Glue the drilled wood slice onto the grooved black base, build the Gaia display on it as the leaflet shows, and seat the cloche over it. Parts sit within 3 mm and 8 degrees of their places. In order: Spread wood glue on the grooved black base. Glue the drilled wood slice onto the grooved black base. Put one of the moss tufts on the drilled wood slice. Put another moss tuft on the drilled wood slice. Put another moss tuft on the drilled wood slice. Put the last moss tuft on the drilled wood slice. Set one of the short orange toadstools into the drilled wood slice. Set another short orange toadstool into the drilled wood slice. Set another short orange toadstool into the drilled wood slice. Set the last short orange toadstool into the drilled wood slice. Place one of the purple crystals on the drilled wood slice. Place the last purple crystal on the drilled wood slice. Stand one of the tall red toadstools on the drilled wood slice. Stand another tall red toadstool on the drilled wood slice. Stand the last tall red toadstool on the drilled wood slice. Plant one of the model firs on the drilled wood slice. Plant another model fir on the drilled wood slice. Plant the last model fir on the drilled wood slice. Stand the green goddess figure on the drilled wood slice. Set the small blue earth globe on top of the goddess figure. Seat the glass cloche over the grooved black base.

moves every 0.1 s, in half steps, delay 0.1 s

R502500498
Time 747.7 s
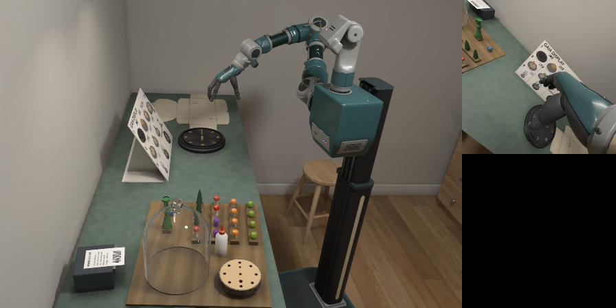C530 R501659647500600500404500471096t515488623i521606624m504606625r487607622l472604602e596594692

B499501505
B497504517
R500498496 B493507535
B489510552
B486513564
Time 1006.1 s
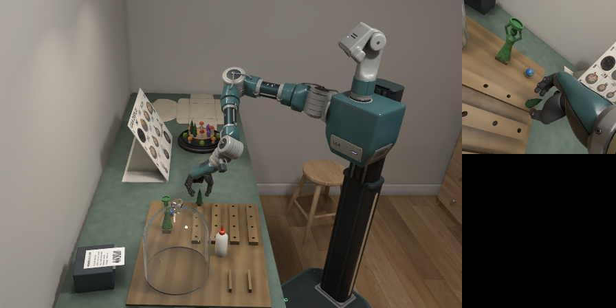C530 R481722562500600500400500508037t515521624i524573626m506573625r490540566l479539559e511638635

R504498500
hold
R502502500t500504500i500496500m500496500
R502516500t500505500i500494500m500495500e500516502
R502530502t500505500m500495500e498528498
R502532502t501504499i500498499m500498499
R502526502t501508498i499496499m500496499r500500498l500500498
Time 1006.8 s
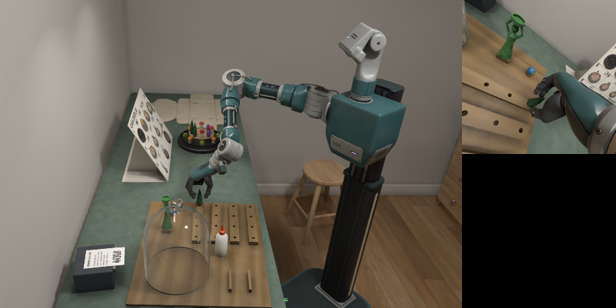C530 R481725562500600500400500508028t515525624i524568626m506569625r490540566l479539559e511641636

R504516498t500501500i500499500m500499500r500500501l499500500
R504508500t500503500i500497500m500498500r500500499l500500499
Rt500504499i500497499m500498499r500500497l501500497
Rt500498500i500501500m500501500r500500501l501500501
hold
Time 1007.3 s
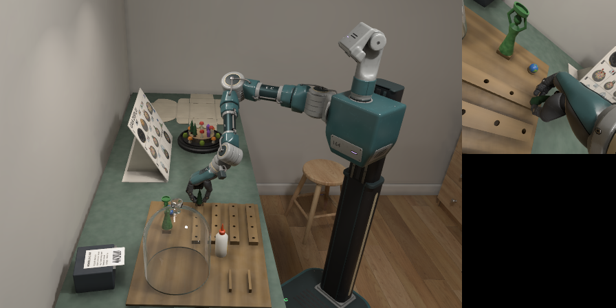C530 R481729562500600500400500508019t515531624i524564625m506565625r490540564l479539558e511643635

R502498498m500502501r500500502l500500502
Rt500498501r500500501l500500501
Rt500503500i500496500m500496500
Rt500504500
Rt500504500i500496500m500495500
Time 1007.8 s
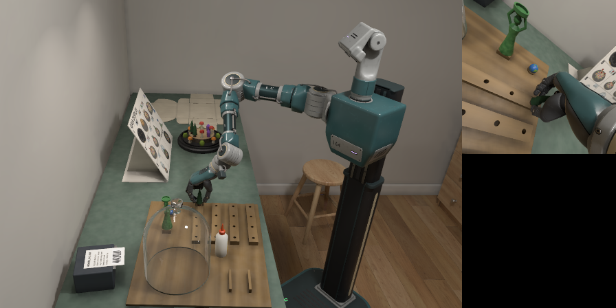C530 R481729562500600500400500508021t515529624i524564625m506565625r490540566l479539560e511643635

Rt500503500i500496500m500496500
Rt500503500i500496500m500496500
Rt500503500i500496500m500498500
Rt500498500i500496500m500501500
Rt500502500i500499500m500499500
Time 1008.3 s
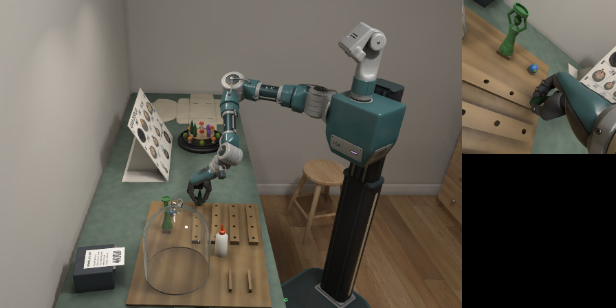C530 R481729562500600500400500508013t515531624i524559625m506561626r490540566l479539560e511643635

Rt500506498i499499499m500496498r500500498l500500498
Rm500496499r500500497
R502488500t500506499i500498499l501500497
R502468500r500500497
R502440500t500505499r500500497l501500497
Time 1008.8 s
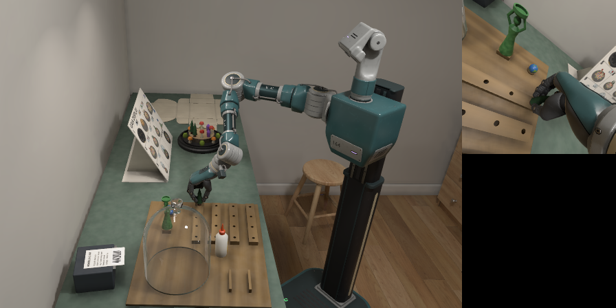C530 R481728562500600500400500508012t515532624i524559625m506561626r490540564l479539557e511642635

R504416500r500500497
R505396512502502500500m500496498r500501498l500501498
R510384533t500505498r500501498e531472556
R514398567500502500500t500506498i499497499m500495498l500501499e553486587
R518430601500504500500t500507498r499501498l500501498e574510608
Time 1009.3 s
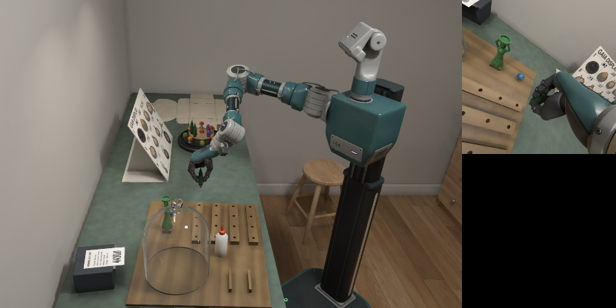C530 R482704567500600500400500508012t516533624i524558625m506560625r491541560l479540554e515637643

R519466627500506500500
R514486635500506500500r499501498
R508498637500506500500l500501499
R500500636502506500500
R494500638502506500500e624548569
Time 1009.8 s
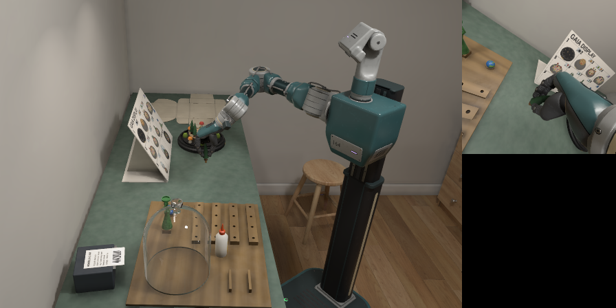C530 R484698599500600499401500513011t515533624i524558625m506560625r490542557l478541552e539645671

R490498638e621550553
R488500638500506500500
R484500637500506500500
R482500637500506500500e581520519
R482498637502506502500e567518512
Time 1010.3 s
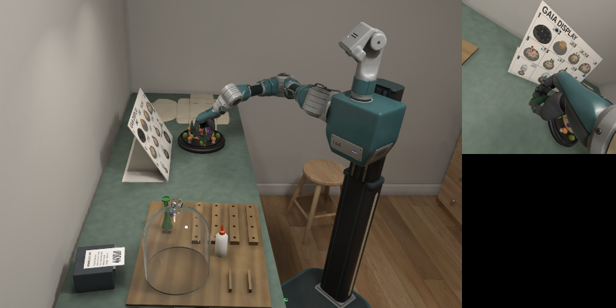C530 R481698634500600500402501518011t515533624i524558625m506560625r490542557l478542552e567655683

R480498635502506502500e550512507
R478500635502506500500e534508504
R476498635500506500500e518506501
R476498635500506500500e508502500
R474498635502506502500e496498500
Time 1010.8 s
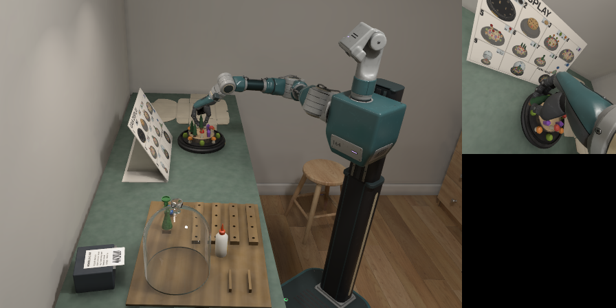C530 R475698669500600499403501523011t515533624i524558625m506560625r490542557l478542552e579658685

R474500635502506502500e482496499
R472506633502506500500e470498496
R471518629502506500500e454498493
R474544607e459506490
R482572575502504502500
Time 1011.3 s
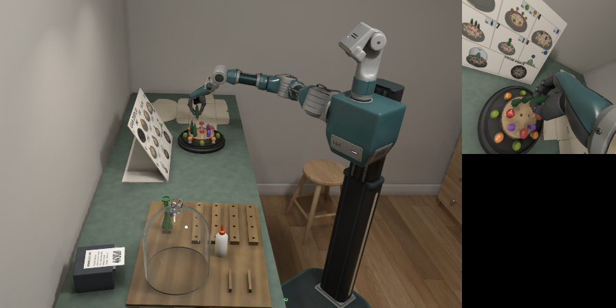C530 R468700703500600500404501527011t515533624i524558625m506560625r490542557l478542552e574657685

R490578541
R497568516
R500544500
hold
R500504496
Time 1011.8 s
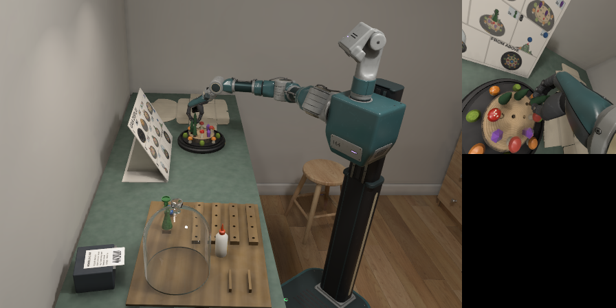C530 R466716711500600500404500529011t516533624i524558625m506560625r490542557l478542552e569660683

hold
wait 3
R500500496
R500504494504500504500
R500510494
R502512496
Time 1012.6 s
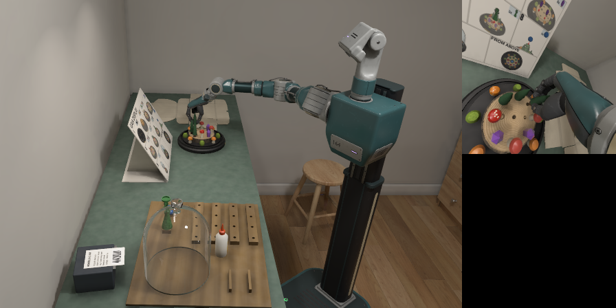C530 R465717711499600501404498529011t516533624i524558625m506560625r490542557l478542552e569661683

R500510498
R500510496
R502512496
R502510496
R502510498
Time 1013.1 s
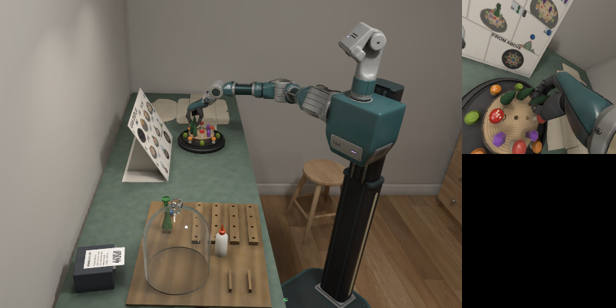C530 R465720711498600502404497529011t516533624i524558625m506560625r490542557l478542552e570662683

R502510498
R502510498
hold
hold
Rt500506499i500498500r500501499
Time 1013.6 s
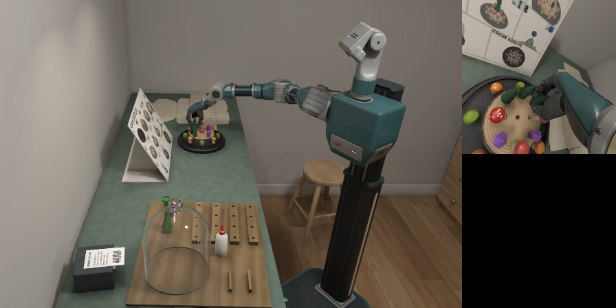C530 R465723711498600502404497529011t516533624i524558625m506560625r490542557l478542552e569662683

Rt500502500i500499500m500498500
Rt500499500i500501500m500501500r500499500
Rt500499500i500502500m500502500r500499500
Rt500498500i500503500m500502500
Rt500498500i500503500m500503500
Rt500494500i500507500m500506500r500500502l500499501
Rt500489500i500512500m500511500l501498503
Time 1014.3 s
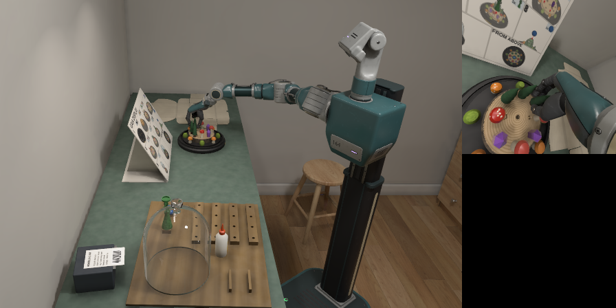C530 R465723711498600502404497529018t515530624i524562625m506563626r490541557l478542552e569662683

Rt500486500i500515500m500514500r500499506l500499502
Rt500490500r500499504l501499506
hold
Ri500502500r500500502
Rr500500502
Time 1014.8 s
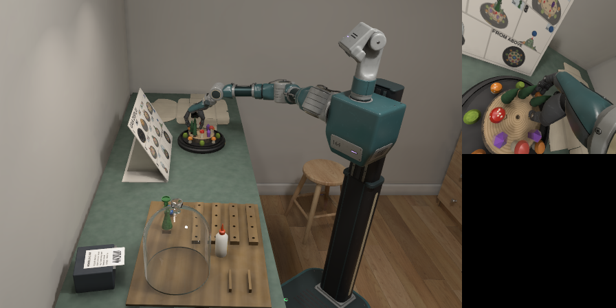C530 R465723711498600502404497529047t515516624i524578625m507578626r490540563l479540558e569662683

Rr500500502
R500494496r500500502l500499501
R500478496
R500458492
R501436480e506490502
R500424460
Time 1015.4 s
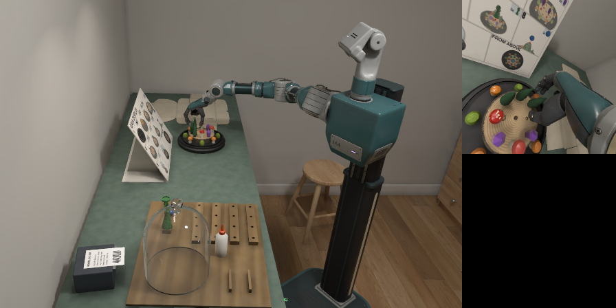C530 R465717711498600502404497529048t515515624i524578625m507578626r490540566l479539560e570661683

R498428426
R494444393
R491466371e494494500
R490482363
R492490361
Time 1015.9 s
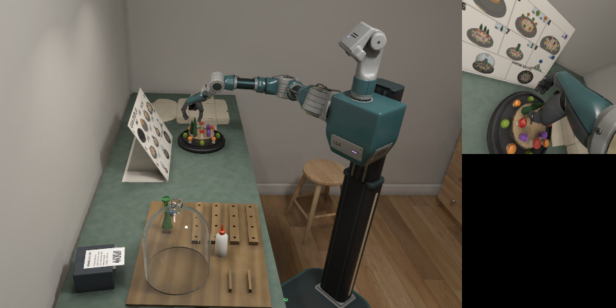C530 R464703688497600502404497529048t515515624i524578625m507578626r490540566l479539560e572658684

R492492361
R494492361498500498500e456488491
R492490361e447490487
R492490363e439488482
R492488363
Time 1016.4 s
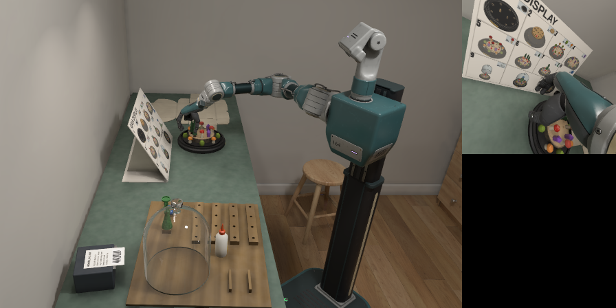C530 R462701653498600502404498529048t515515624i524578625m507578626r490540566l479539560e564655683

R494490363
R494490363
R492490365
R492490365
R494490363498498498500
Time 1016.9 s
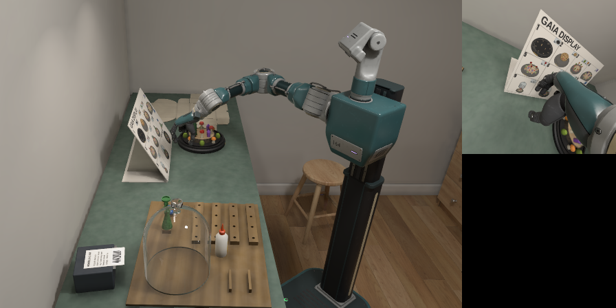C530 R460699619498600502404498529048t515515624i524578625m507578626r490540566l479539560e544647674

R494490363
R494490365
R494488365e419456403
R496488366e426458396
R494486365e434460388
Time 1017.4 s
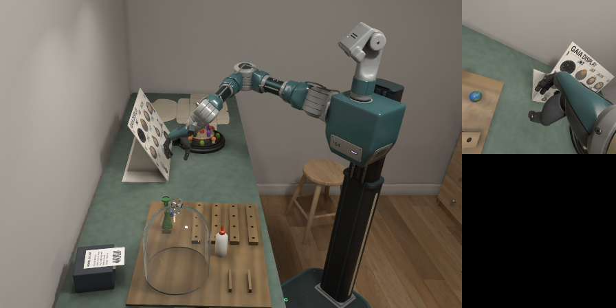C530 R458697585499600501404499528048t515515624i524578625m507578626r490540566l479539560e522637654

R494490365
R494488365
R494488365498500500500
R494490367
R495496376e479494379
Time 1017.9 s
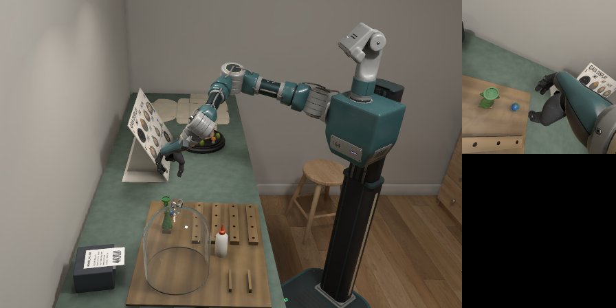C530 R455695550500600500404500528048t515515624i524578625m507578626r490540566l479539560e508630624

R496502390500500500500e488496389
R499514420
R501524450
R501520480
hold
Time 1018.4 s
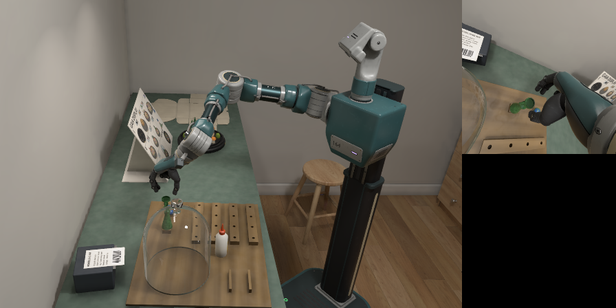C530 R455698529500600501404500528048t515515624i524578625m507578626r490540566l479539560e505630600

hold
hold
hold
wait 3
R502498502
hold
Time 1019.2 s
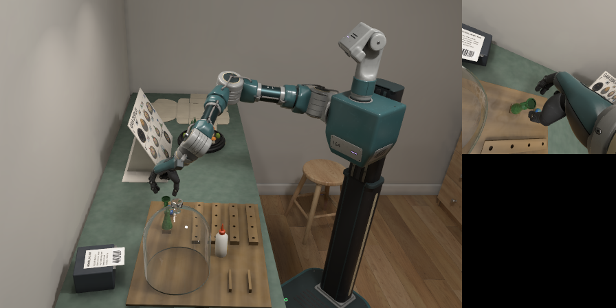C530 R454698529500600500404500528048t515515624i524578625m507578626r490540566l479539560e505631599

hold
hold
R506516498t500503500i500498500m500497500
R506532498498498500500t500505500i500496500m500494500
R506538498t500505500i500496500
R504528500500498500500t500501500i500500501m500499500
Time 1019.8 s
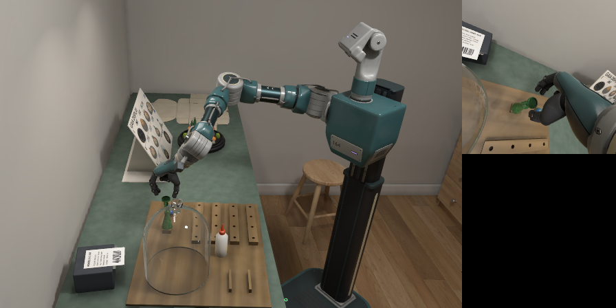C530 R455702529500600500404500528043t515517624i524576625m507576626r490540566l479539560e505632599

R504516500t500505499i500498500m500498499r500500499l500501499
R502508500t500501500m500499500r500500501l500501500
Rt500502500m500497500r500500501
R504500500t500506499i499497499m500496499r500500498l501500498
Rt500501500i500499500m500499500r500500499l501500500
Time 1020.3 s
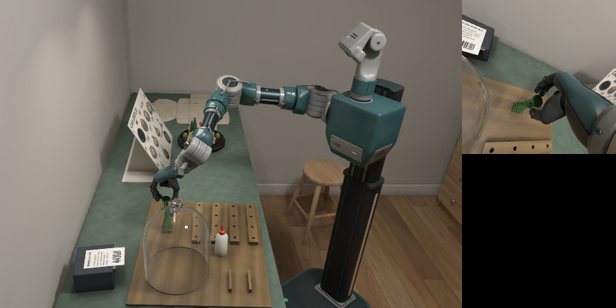C530 R454706529500600500404500527036t515521624i524573625m506572625r490540566l478540560e505634599

Rt499499500m500501500r500500501
Rr500500502
Rt500503500i500496500m500495500r500500501
Rm500495500
Ri500496500m500495500
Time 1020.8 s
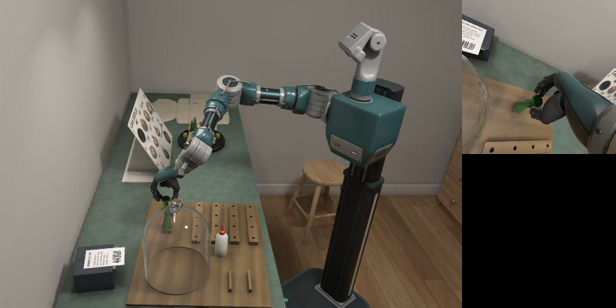C530 R455706529500600500404500527033t515523624i524571625m506570625r490540566l479539559e505634599

Rt500504500i500496500m499500500
Rt500498500i500496500
Ri500496500
Rt500502500i499500500m500498500
Rt500508499i499499500m501496499r500500498l500500498
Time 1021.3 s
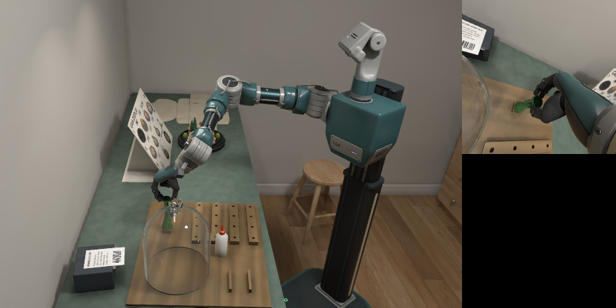C530 R455706529500600500404500527027t515524624i524565625m506568625r490540566l479539560e505634599

R502488498t500506499i500500499m501498499r500500497
R502470498i500498499m500497499r500500497l500500497
R504442500r500500497e504472508
R508418504t500505499i500497500m500496499r500500497l500500498e505460514
R525404517t500506499l500501498e506458530
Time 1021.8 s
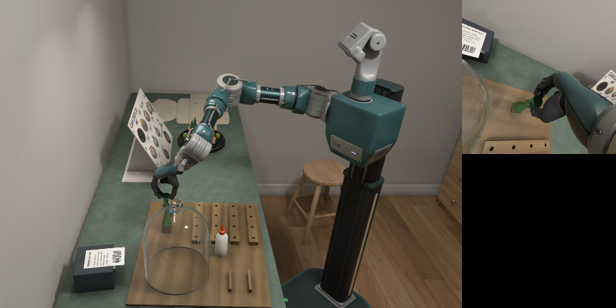C530 R455701529500600500404500527025t515526624i524566625m506567625r490540563l479540557e505632600

R550402539t500507499m500496499r500501498l500501498e509458557
R572420564500500500500t501508499i499497499r500501498l501501498e513464583
R587448585i499496499m500495499r500501498l500501498e516482599
R592478599m500495498r500501498l500501498e522500611
R588492609r500501498e527514616
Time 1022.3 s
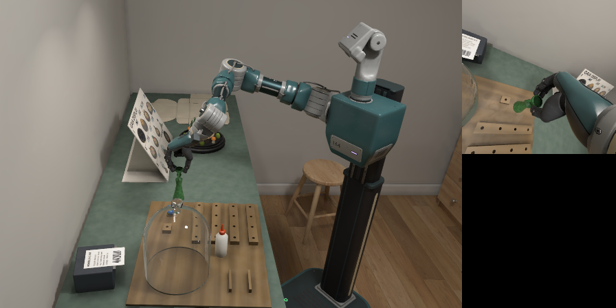C530 R467681541499600499404500527024t515526624i524565625m506566626r490541559l479541554e508622616

R577498617e537522620
R567500622502498498500e549534627
R555500627m500496499r499501499l500500499e563544632
R538500632
R526500636
